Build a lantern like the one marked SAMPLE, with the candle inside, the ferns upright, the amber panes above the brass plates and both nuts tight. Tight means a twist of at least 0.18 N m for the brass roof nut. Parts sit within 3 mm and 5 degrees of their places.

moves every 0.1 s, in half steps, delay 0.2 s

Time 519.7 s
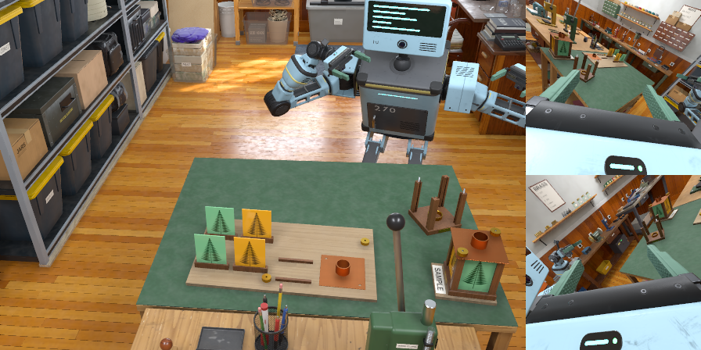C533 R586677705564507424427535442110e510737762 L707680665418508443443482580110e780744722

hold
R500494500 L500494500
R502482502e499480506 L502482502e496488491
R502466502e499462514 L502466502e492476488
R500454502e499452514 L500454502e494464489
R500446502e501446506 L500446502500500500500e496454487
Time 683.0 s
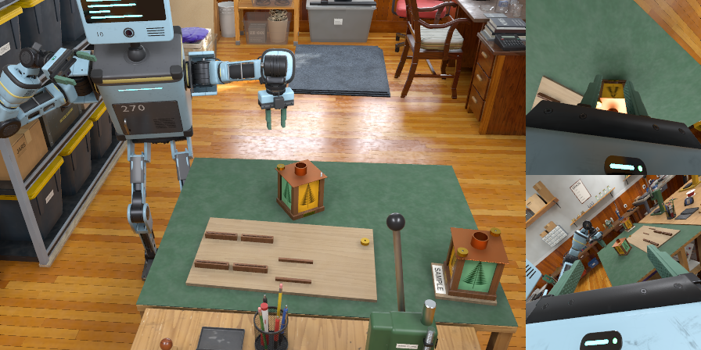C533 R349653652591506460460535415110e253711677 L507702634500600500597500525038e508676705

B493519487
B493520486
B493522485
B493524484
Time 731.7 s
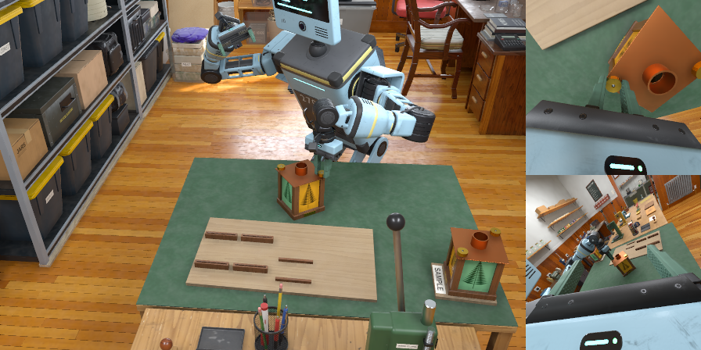C533 R474653704521506403408535482110e436711796 L543723592500600500432500573024e616686606

L498500500500534500500
L498500500500540500500e500496500
L498500500500566500500
L498500500498594500500
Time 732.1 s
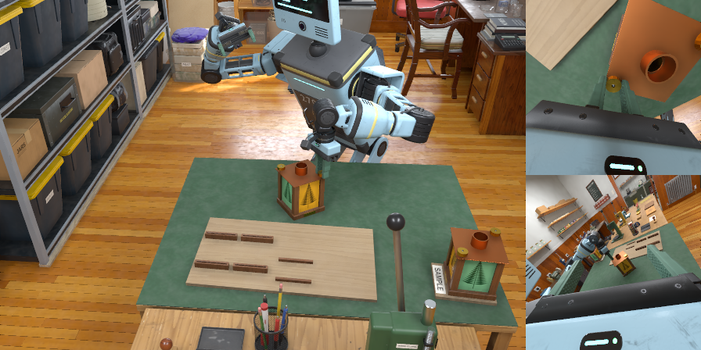C533 R474653704521506403408535482110e437711796 L543723592500600500455500589024e616686606

L498500502498606500500
Re498500500 L498500502500608500500e500498500
L498502502500608500500
L498502502500602500500
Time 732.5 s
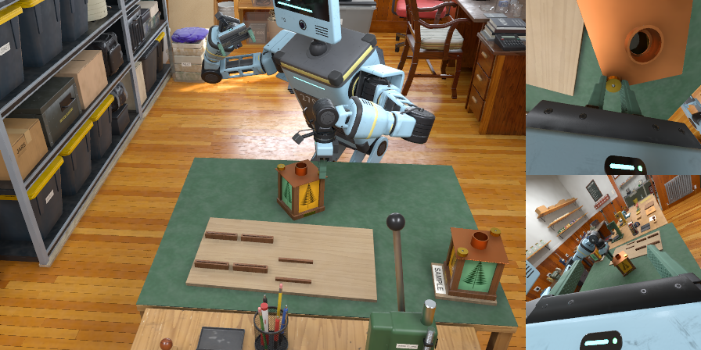C533 R474653704521506403408535482110e437711796 L543723592500600500523500597024e616686606

L498502502500576500500
L500504502500546500500
L500504502500530500500
L500504502500526500500
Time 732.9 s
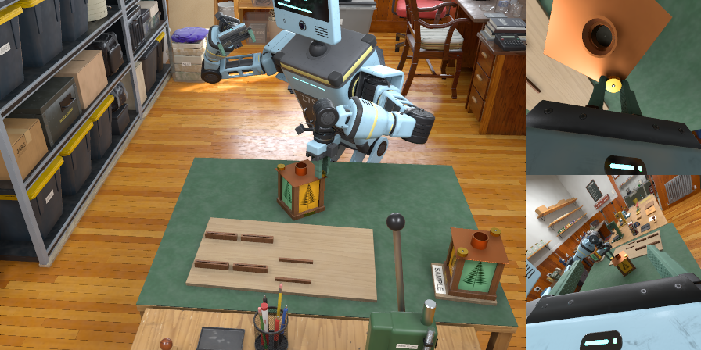C533 R474653704521506403408535482110e437711796 L543723592500600500576500564024e616687606

L500504502500526500500
L500504502500528500500
L500504502500526500500
L500504502500526500500
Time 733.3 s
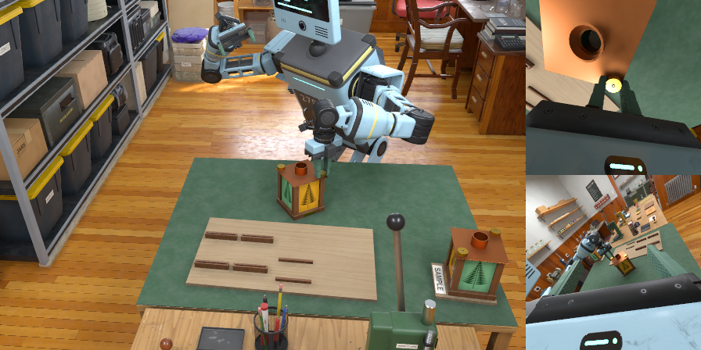C533 R474653704521506402408535482110e437711796 L543723592500600500588500548024e615687606

L500504502500528500500
L500504502500528500500e502496498
L500504502500520500500
L500500500500500500500
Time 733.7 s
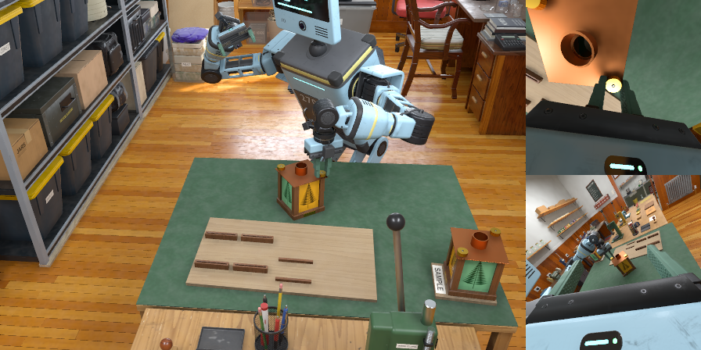C533 R474653704521506403408535482110e437711796 L542723592500600500595500530024e615687606

hold
hold
hold
hold
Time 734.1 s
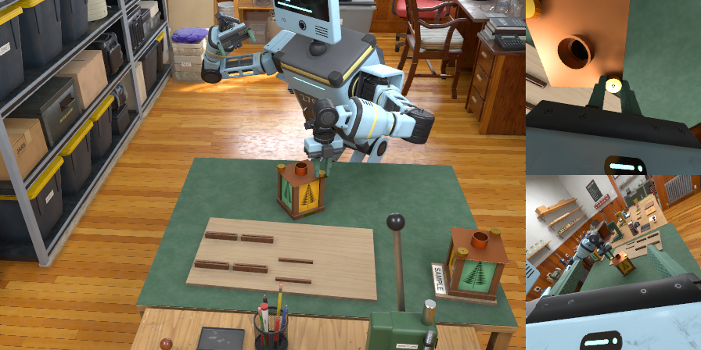C533 R474653704521506402408535482110e437711796 L542723592500600500596500527024e616687606

L500500500500502500500
L500502500500518500500
L500502500500532500500
L500502500500526500500
L500502500500512500514
hold
